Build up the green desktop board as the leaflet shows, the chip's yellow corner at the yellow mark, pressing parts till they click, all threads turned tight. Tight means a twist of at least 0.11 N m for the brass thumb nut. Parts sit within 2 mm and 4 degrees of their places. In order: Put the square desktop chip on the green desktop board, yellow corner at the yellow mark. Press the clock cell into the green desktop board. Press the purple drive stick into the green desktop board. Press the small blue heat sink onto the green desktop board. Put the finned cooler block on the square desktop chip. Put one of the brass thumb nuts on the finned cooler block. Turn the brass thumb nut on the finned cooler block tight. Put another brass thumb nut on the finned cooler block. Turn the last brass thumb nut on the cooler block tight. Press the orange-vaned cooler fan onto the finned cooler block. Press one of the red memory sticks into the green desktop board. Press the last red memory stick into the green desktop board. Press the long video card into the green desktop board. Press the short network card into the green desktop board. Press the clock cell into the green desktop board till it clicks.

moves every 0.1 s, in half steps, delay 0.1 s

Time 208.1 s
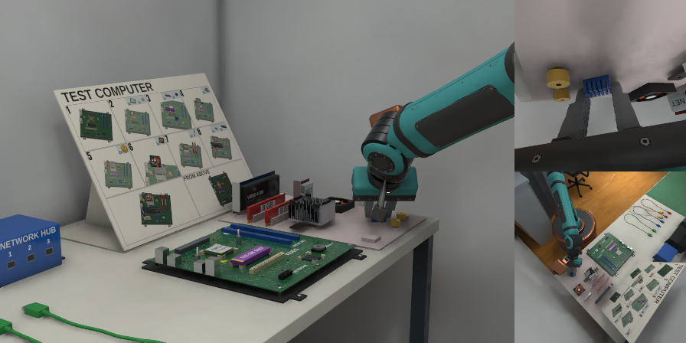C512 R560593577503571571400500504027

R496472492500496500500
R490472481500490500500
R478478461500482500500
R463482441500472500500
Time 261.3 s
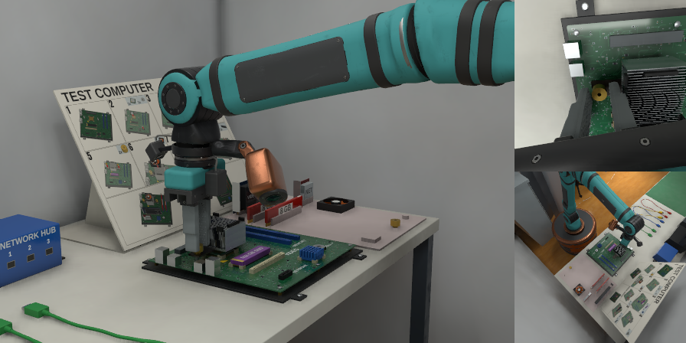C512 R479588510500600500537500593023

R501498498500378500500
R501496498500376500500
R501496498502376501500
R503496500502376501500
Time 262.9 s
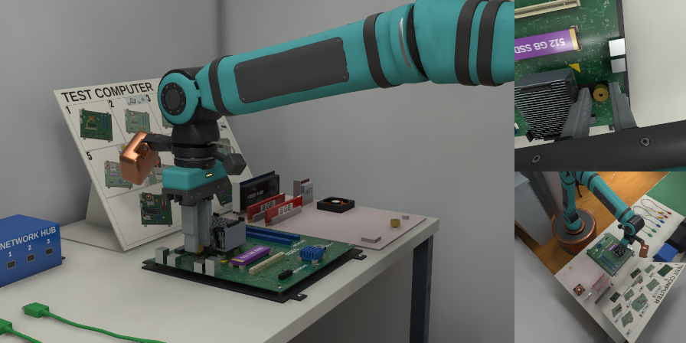C512 R479588510500600500459500409023

R501498498499376502500
R503496500499376502500
R503496500500376500500
R503496500500376500500
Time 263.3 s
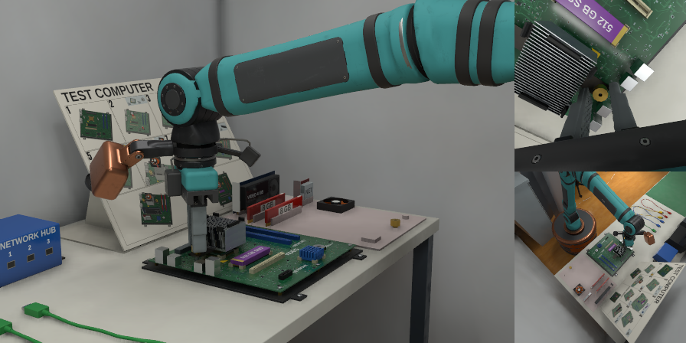C512 R479588510500600500536500407023

R503498500500376500500
R503498500499378502500
R503498500498378499500
R501496498498376499500
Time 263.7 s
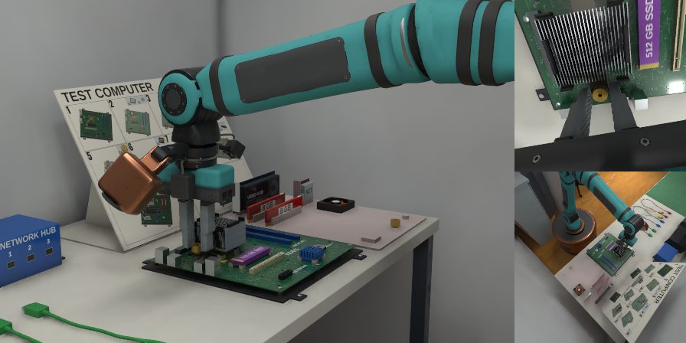C512 R479588510500600500591500459023

R501496498500382500500
R501496498500420500500
R503496500500462500500
hold
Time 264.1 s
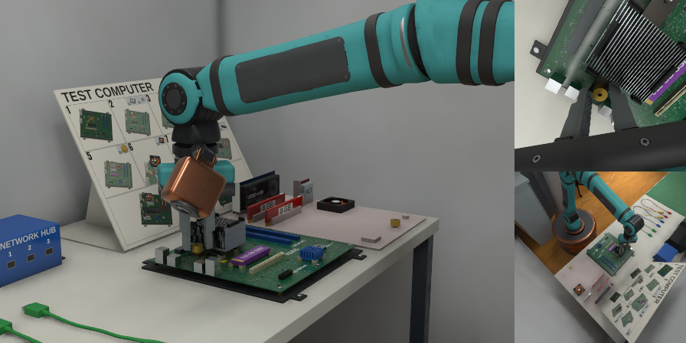C512 R479588510500600500596500528023

R503498500
hold
R503498500500500500477
hold
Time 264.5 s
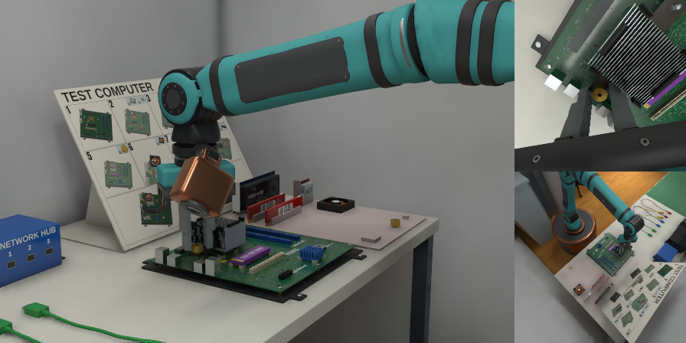C512 R479588510500600500595500532023

hold
hold
R503496500500508500500
R503496500500544500500
R503496500500586500500
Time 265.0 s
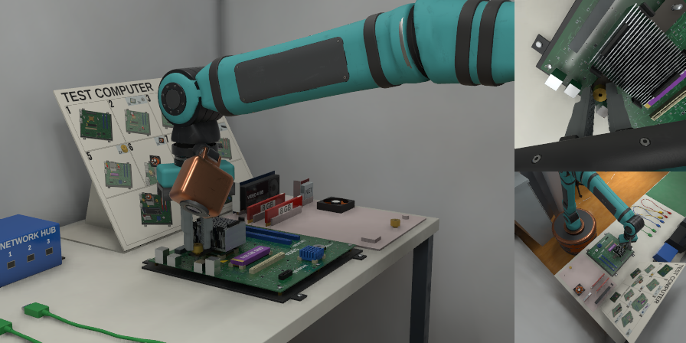C512 R479588510500600500595500532016

R503496500500614500500
R503496500500622500500
R503496500500624500500
R503496500500624500500
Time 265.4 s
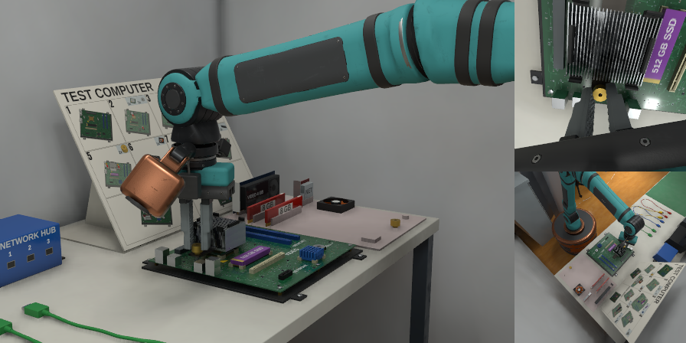C512 R479588510500600500596500471016

R503496500500624500500
R503496500502624501500
R503496500503624500500
R503496500503624500500
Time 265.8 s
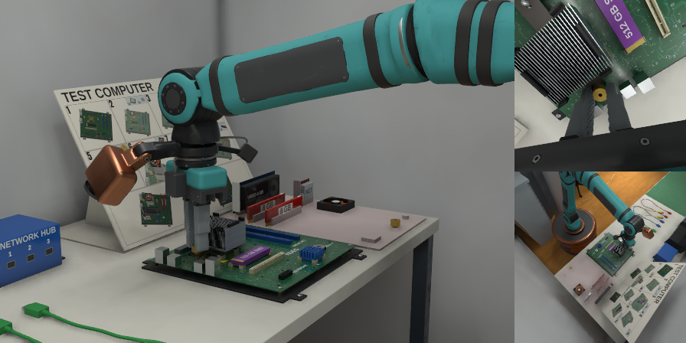C512 R479588510500600499547499412016

R503496500501624498500
R503496500502624501500
R502496501503624500500
R502496501503624500500
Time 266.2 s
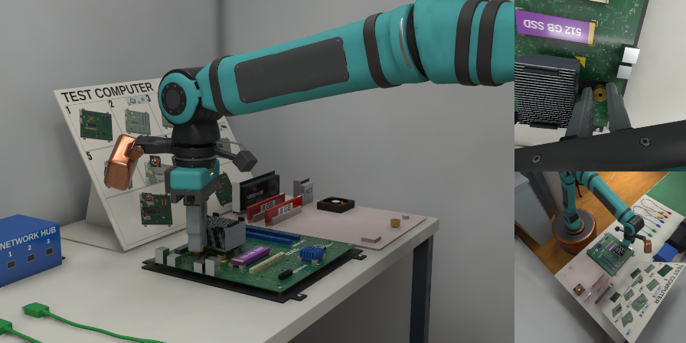C512 R479588510500600499471499404016

R502496501501624498500
R502496501501624498500
R502496501501626498500
R502496501501622498500
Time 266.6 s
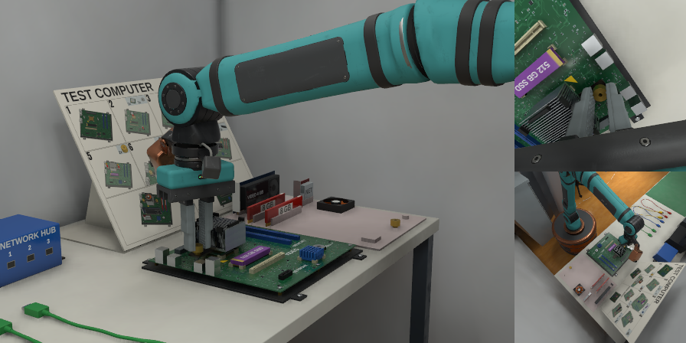C512 R479588510500600499412500453016

R502496501501606498500
R503496503501588498500
R503496503501576498500
R504496501501572498500
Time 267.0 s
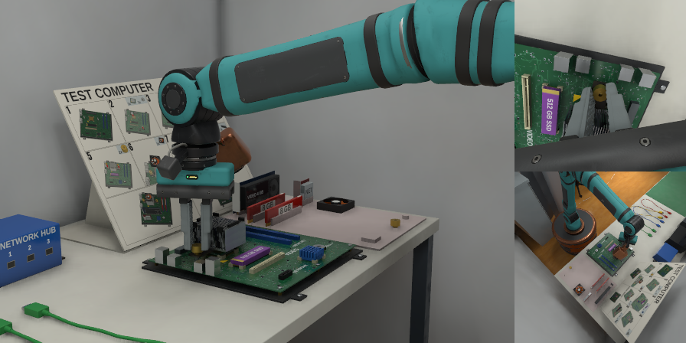C512 R479588510500600499402500520016

R504496501501570498500
R504496501501570498500
R504496501501570498500
R503496500500572500500
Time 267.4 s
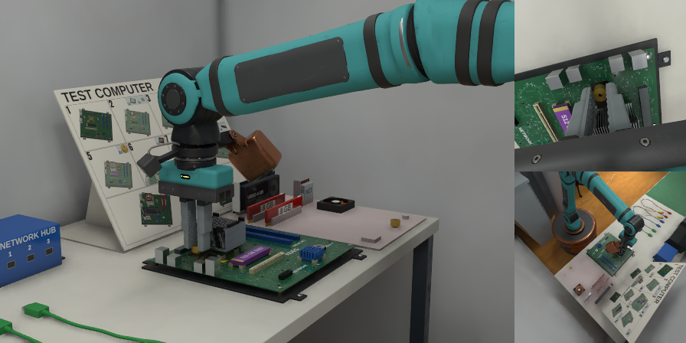C512 R479588510500600500420500561016

R503496500500572500500
R503496500500572500500
R503496500501572498500
R503496500500572500500
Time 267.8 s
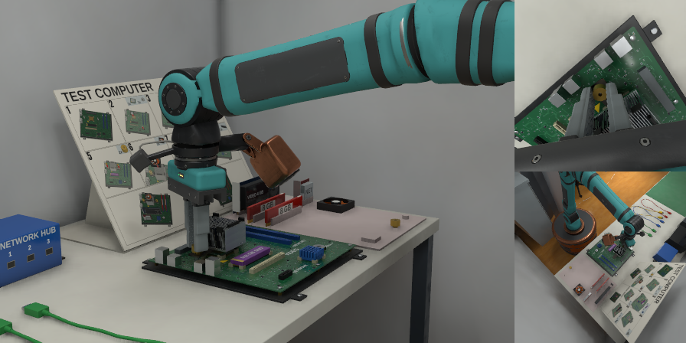C512 R479588510500600500454500589016

R502496501500572500500
R502496501500568500500
R502496501500546500500
hold
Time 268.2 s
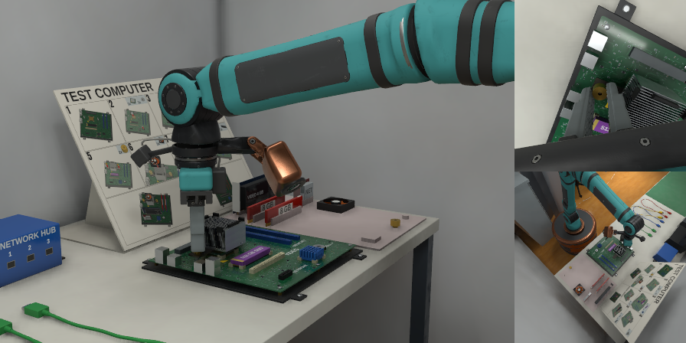C512 R479588510500600500498500600017

hold
hold
R502496501500516500500
R502496501500532500500
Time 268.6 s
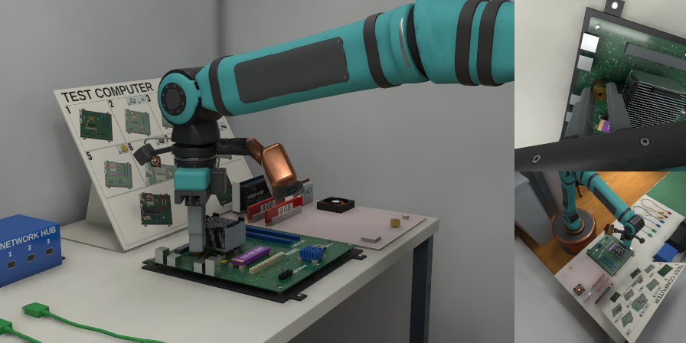C512 R479588510500600500507500600016

R502496501502544501500
R503496500502544501500
R503496500502532501500
hold
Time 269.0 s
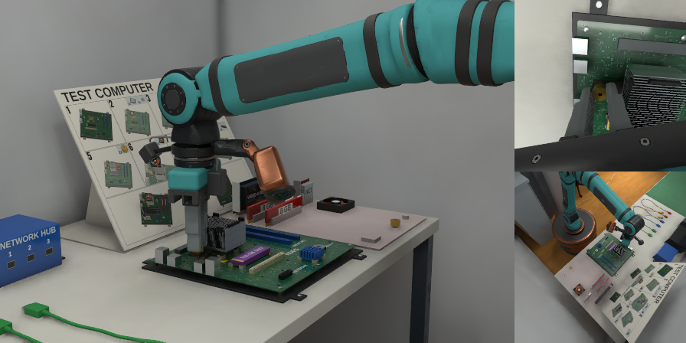C512 R479588510500600500529500596016

hold
hold
R502496501500500500510
R502496501500500500506
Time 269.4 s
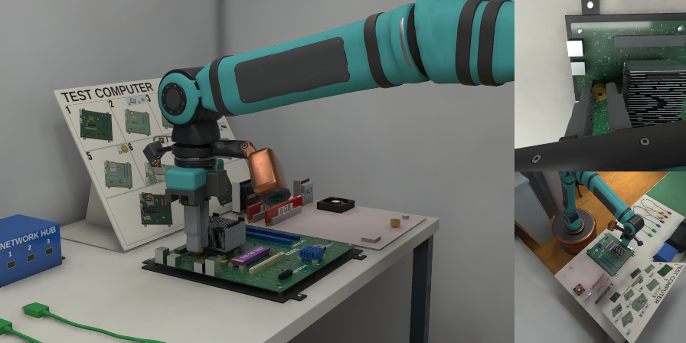C512 R479588510500600500536500593016

R503498500500494500500
R503498497500462500500
R503498497500424500500
R503496500500398500500
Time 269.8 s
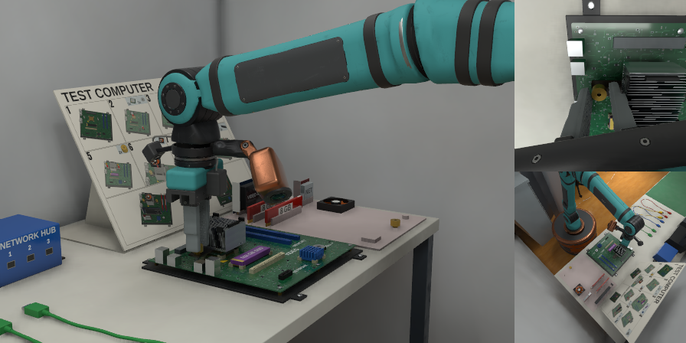C512 R479588510500600500530500595022

R503496500500390500500
R503496500500390500500
R501498498502390501500
R501498498502390501500
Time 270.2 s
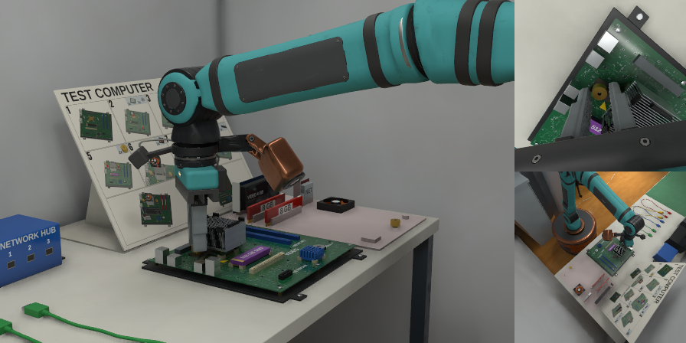C512 R479588510500600500465501594022

R503498500502390501500
R503496500500390500500
R503496500500396500500
R501496498500428500500
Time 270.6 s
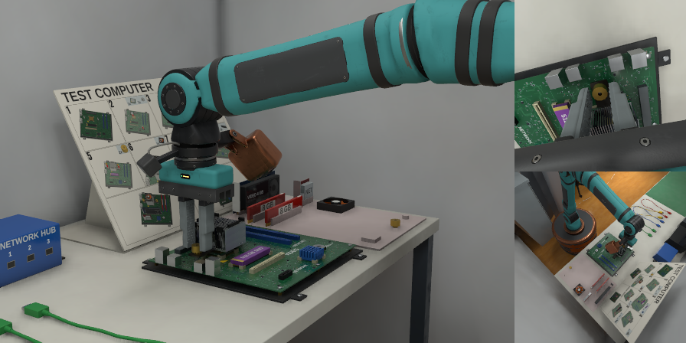C512 R479588510500600500413500549022

hold
hold
R503498500
hold
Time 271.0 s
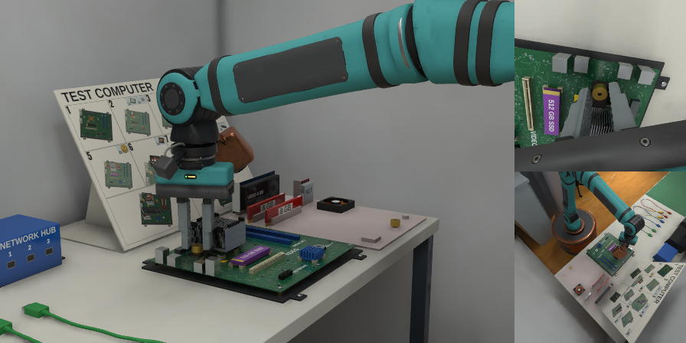C512 R479588510501600500402501519022

R503498500502500501478
hold
hold
hold
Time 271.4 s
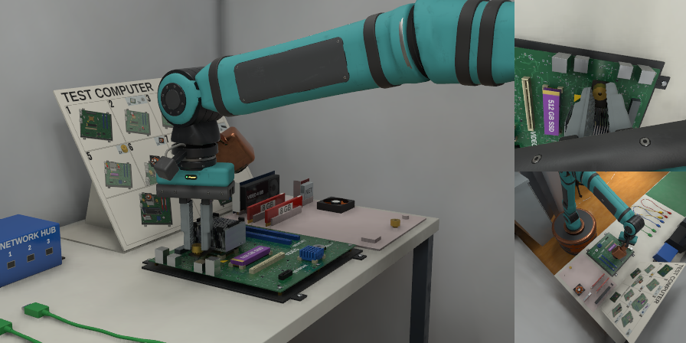C512 R479588510500600500402500519016

R503496500500504500500
R503496500500526500500
R503496500500550500500
R501496498499566502500
R501496498500572500500
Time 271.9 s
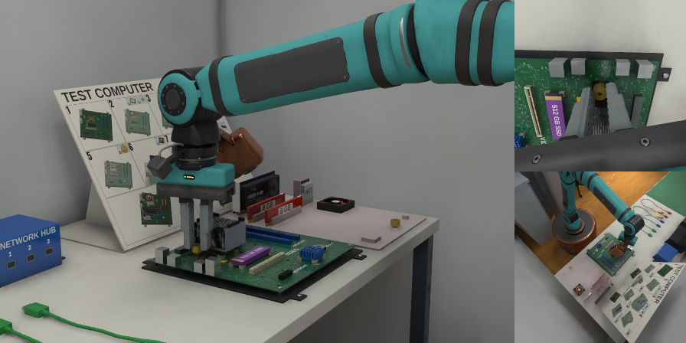C512 R479588510500600500407500537017

R501496498500572500500
R501496498500572500500
R503496500500572500500
R503496500500572500500
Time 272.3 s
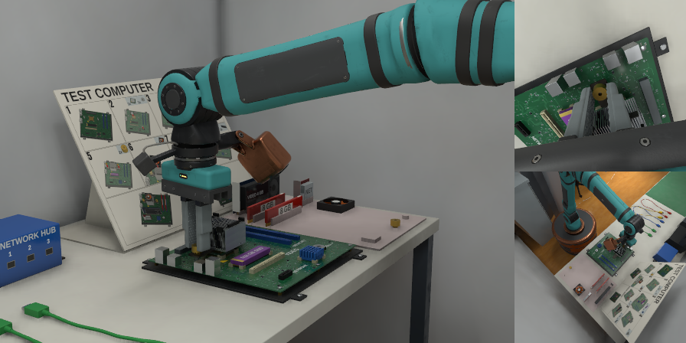C512 R479588510500600500433500574017

R503496500500570500500
R501496498500570500500
R501496498500572500500
R503498500499572502500
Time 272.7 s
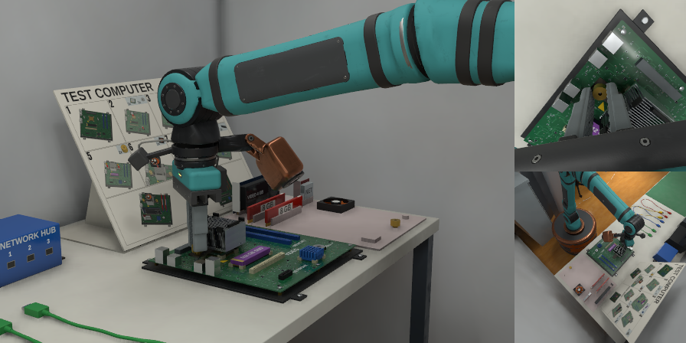C512 R479588510500600500471500596017

R503498500499572502500
R503498500500568500500
R502498501500546500500
hold
